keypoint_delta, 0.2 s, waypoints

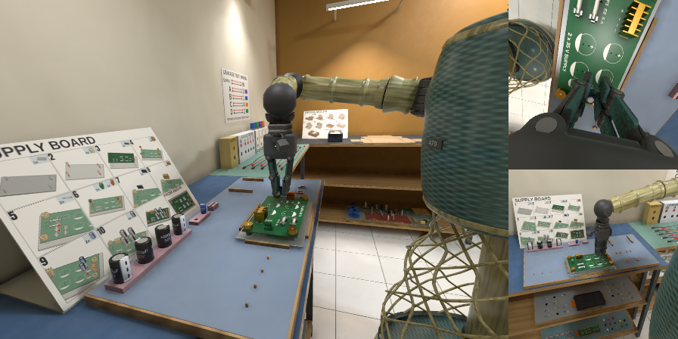R 64 209 629, -1 100 0, -95 -1 32, 15. Base. Camera 300, -1 24 97, 100 5 0

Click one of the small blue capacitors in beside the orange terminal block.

R505509501487499505514500495 B500500500
